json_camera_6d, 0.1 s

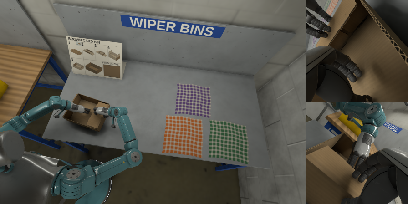R -365 92 1138, -36 32 88, -88 -44 -20, 44, tips 15 18 124, 21 76 125, 4 79 125. L -518 71 1209, -4 21 98, -99 -11 -1, 39, tips 15 -20 124, 21 -74 125, 4 -74 125. Base. Camera 1978, 5 -44 -90
{"right": {"position": [-0.365, 0.092, 1.138], "rotation": [-0.320, 0.842, -0.434, -0.878, -0.436, -0.197], "gripper": 0.044, "thumb": [0.015, 0.018, 0.124], "index": [0.021, 0.076, 0.125], "middle": [0.004, 0.079, 0.125]}, "left": {"position": [-0.518, 0.071, 1.209], "rotation": [-0.105, 0.971, -0.213, -0.994, -0.111, -0.015], "gripper": 0.039, "thumb": [0.015, -0.020, 0.124], "index": [0.021, -0.074, 0.125], "middle": [0.004, -0.074, 0.125]}, "base": [0.000, 0.000, 0.000]}

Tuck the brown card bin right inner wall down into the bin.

{"right": {"position": [-0.367, 0.093, 1.143], "rotation": [-0.320, 0.840, -0.438, -0.908, -0.404, -0.110], "gripper": 0.026, "thumb": [0.015, 0.024, 0.123], "index": [0.021, 0.073, 0.125], "middle": [0.004, 0.075, 0.125]}, "left": {"position": [-0.520, 0.075, 1.217], "rotation": [-0.108, 0.970, -0.216, -0.992, -0.118, -0.033], "gripper": 0.042, "thumb": [0.015, -0.020, 0.124], "index": [0.022, -0.080, 0.126], "middle": [0.004, -0.074, 0.125]}, "base": [0.000, 0.000, 0.000]}
